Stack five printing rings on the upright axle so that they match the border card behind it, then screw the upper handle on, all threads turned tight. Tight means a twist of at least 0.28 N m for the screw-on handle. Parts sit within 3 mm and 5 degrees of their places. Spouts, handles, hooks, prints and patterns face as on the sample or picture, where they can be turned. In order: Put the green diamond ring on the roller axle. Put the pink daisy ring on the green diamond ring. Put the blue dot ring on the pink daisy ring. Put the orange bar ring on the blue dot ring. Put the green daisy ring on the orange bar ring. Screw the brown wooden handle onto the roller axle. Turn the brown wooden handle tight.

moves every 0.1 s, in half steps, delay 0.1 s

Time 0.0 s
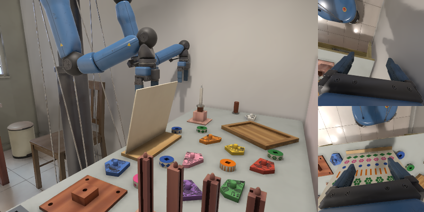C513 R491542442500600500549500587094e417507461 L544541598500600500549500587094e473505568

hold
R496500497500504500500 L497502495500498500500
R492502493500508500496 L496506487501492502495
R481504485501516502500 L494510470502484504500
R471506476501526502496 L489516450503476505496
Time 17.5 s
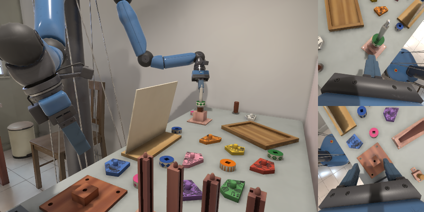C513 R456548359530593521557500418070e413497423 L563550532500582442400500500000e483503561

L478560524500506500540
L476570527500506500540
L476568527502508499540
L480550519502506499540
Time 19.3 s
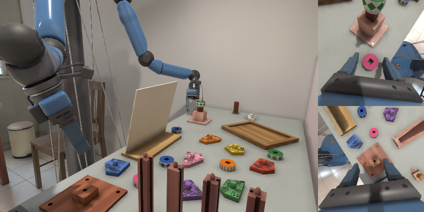C513 R456548359530593521557500418070e413497423 L556578539495582443400500508069e484503564

L500512500
hold
hold
L500500500500500500460
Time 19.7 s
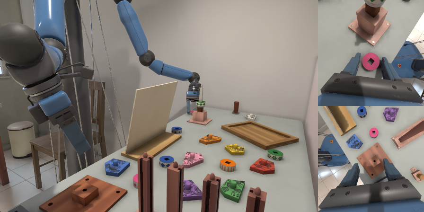C513 R456548359530593521557500418070e413497423 L556581540496582443400500508060e485502564

L500500500500500500460
L500500500500500500460
L500500500500500500490
L500500500500500500490
L500500500500500500490
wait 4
L498488501
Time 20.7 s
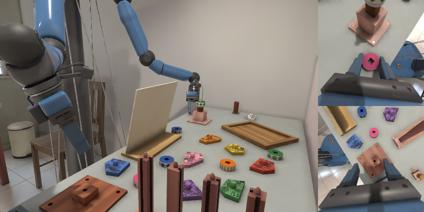C513 R456548359530593521557500418070e413497423 L556581539495582443400500508046e485502564

L498474501
L501458497500496500500
L502448495498494501500
L503448492498494501500
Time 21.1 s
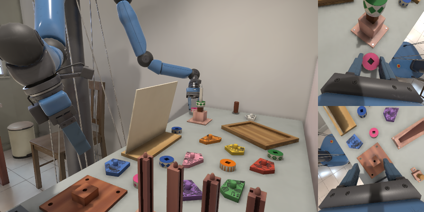C513 R456548360530593521557500418070e413497423 L556574539497582443400500506046e482503563

L503448488500494500500
L506434479500496500500
L507418474
L506410471498498501500
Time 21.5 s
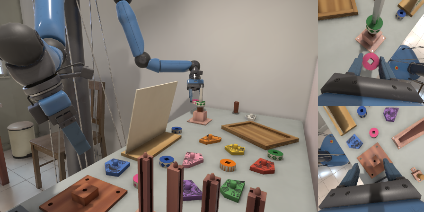C513 R456548360530593521557500418070e413497423 L557560536499582443400500502046e478505562

L506408471
L507408468
L506410462500500500500
L506418453
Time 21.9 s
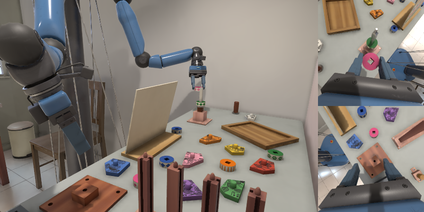C513 R456548359530593521557500418070e413497423 L558540529499582443400500501046e479504561

L504428445
L501456437498498501500
L497482435
L497498448499498498500
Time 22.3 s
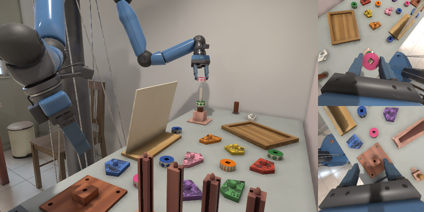C513 R456548359530593521557500418070e413497423 L559528516500582443400500500046e483503557

L500502467
L499502485
hold
hold
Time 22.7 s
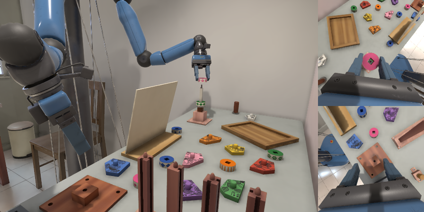C513 R456548359530593521557500418070e413497423 L559528509501582443400500499046e483503555

hold
hold
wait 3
L496510502
L496522500499500503500
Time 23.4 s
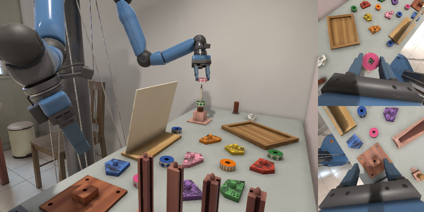C513 R456548359530593521557500418070e413497423 L559528510501582443400501499046e483503555

L496526500
L498526501500500500500
L500528500
L500532500
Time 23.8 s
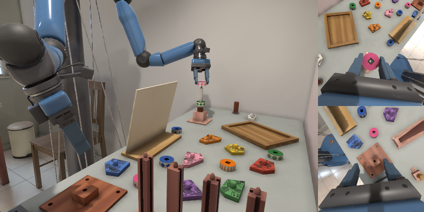C513 R456548359530593521557500418070e413497423 L558533510500582443400499499046e481504555

L498542501
L498552501
L500560500
L500562500
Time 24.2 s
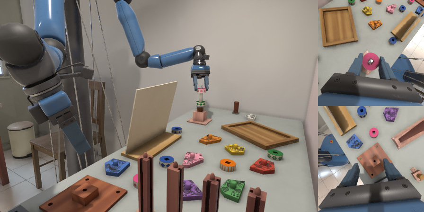C513 R456548359530593521557500418070e413497423 L558543509500582443400499500046e479504555

L498550501
L498532501
L500516500
hold
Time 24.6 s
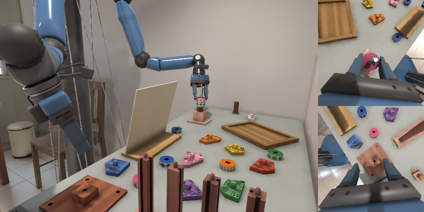C513 R456548359530593521557500418070e413497423 L558554509500582442400500499046e479504555

hold
hold
L500504500500500500523
hold
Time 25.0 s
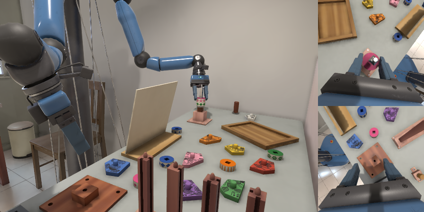C513 R456548359530593521557500418070e413497423 L558554509500582443400500499046e479504555

hold
hold
L500502500
hold
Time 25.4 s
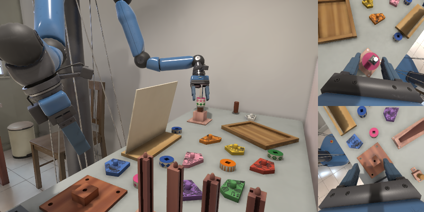C513 R456548359530593521557500418070e413497423 L558554509500582443400500499067e479504555

L498496501
L499488507
L499478512
L499466503
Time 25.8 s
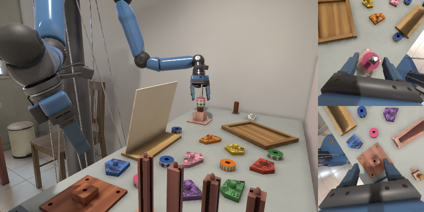C513 R456548359530593521557500418070e413497423 L558553510500582443400500499069e479504556

L499458485
L499456452
L494458423500504500500
L481470409500510500500
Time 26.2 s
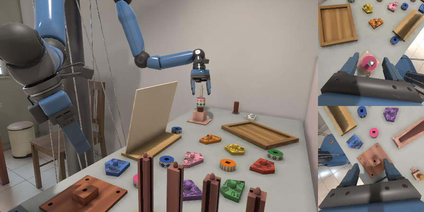C513 R456548360530593521557500418070e413497423 L558545506500582443400500499069e479504554

L464486408500518500500
L446508417500526500500
L435526429498532501500
L430544443498530501500
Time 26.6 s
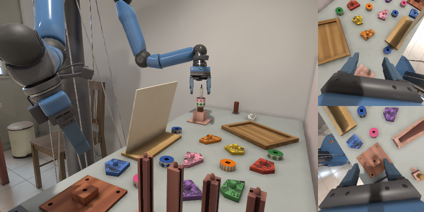C513 R456548359530593521557500418070e413497423 L550542486493582444401500513069e480503549

L432556451500526500500
L433566459500522500500
L435572467498516501500
L440572472498512501500
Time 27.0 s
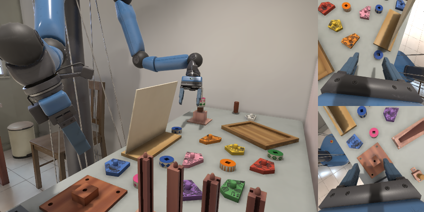C513 R456548360530593521557500418070e413497423 L535554475481582446406500533069e476504546

L448566476500510500500
L462548485500508500500
L476528492
L489512496
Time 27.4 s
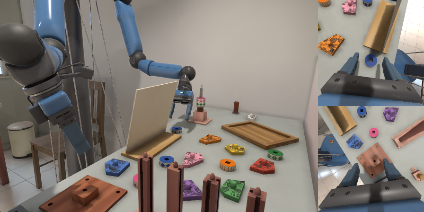C513 R456548359530593521557500418070e413497423 L524568469477582448409500540069e473505545

hold
hold
hold
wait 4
L502510499500502500500
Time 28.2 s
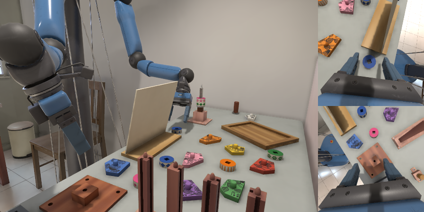C513 R456548359530593521557500418070e413497423 L522570469476582448409500541069e472505545

L502524499
L500536500
L500544500499500498492
L500538500
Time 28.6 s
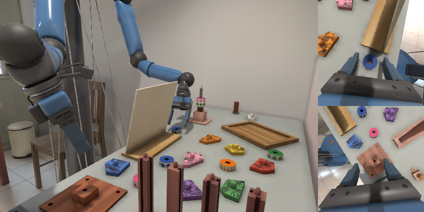C513 R456548359530593521557500418070e413497423 L523576469476582448409500541069e474504544

L500526500
L498512501
hold
L498500501
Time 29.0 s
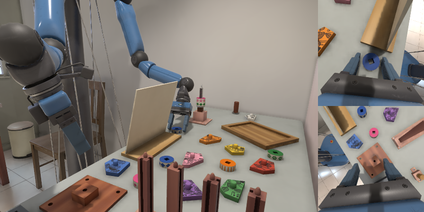C513 R456548359530593521557500418070e413497423 L523581469477582447409501541061e476504543

L500500500502500499460
L500500500500500500460
L500500500500500500460
L500500500500500500490
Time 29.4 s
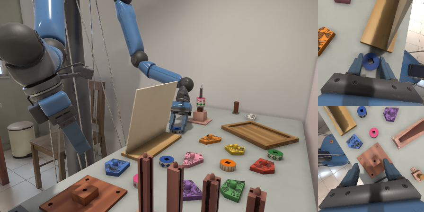C513 R456548359530593521557500418070e413497423 L523581469477582447409501541046e476504543

L500500500500500500490
L500500500500500500490
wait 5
L500486500
L501470502500498500500
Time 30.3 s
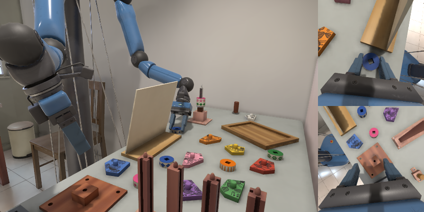C513 R456548359530593521557500418070e413497423 L523581469477582448409500541046e476504543

L510448511500492500500
L519428522500484500500
L530420534500476500500
L539418543498468501500
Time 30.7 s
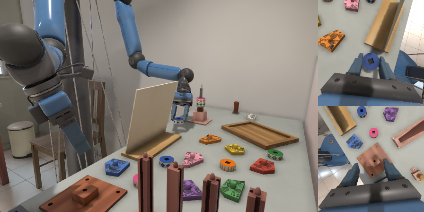C513 R456548359530593521557500418070e413497423 L526568472482582446406501533046e472505546

L545418547498464501500
L545418547500464500500
L545418547501464502500
L545418547501464502500
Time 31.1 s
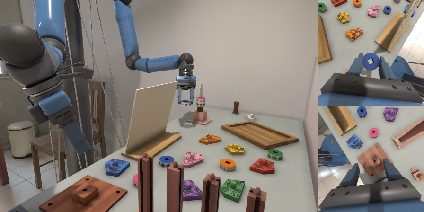C513 R456548360530593521557500418070e413497423 L535550482497582443400500507046e466507552

L545422547500464500500
L546426549500464500500
L549438556500464500500
L554452561500464500500
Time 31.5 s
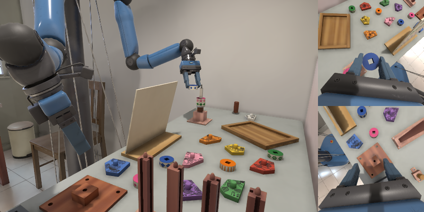C513 R456548359530593521557500418070e413497423 L545533494512582444402500479046e466507554

L556472564500466500500
L555488562502470499500
L541498549502478499500
L526502532500486500500
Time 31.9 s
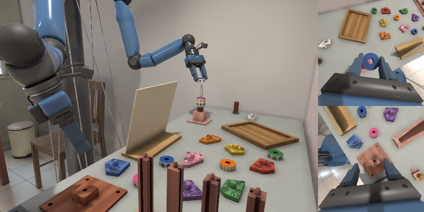C513 R456548360530593521557500418070e413497423 L557527507525582449410500456046e469507555

L511502514
hold
hold
hold
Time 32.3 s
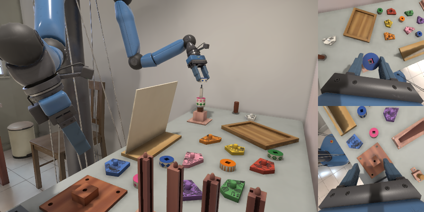C513 R456548359530593521557500418070e413497423 L560528510527582449412500452046e470507556

L500500500
hold
L500500500500498500500
hold
hold
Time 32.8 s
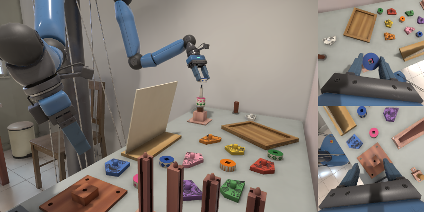C513 R456548360530593521557500418070e413497423 L560528510528582450412500452046e470507556

L497508499
L495518498
L495524498
L497524499
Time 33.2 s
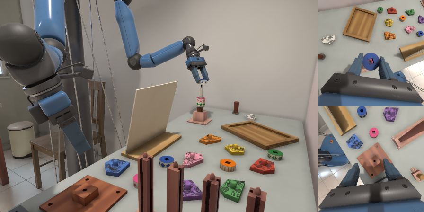C513 R456548359530593521557500418070e413497423 L559531510528582450412500452046e469507556

L500524500
L501524502
L500530500
L500538500
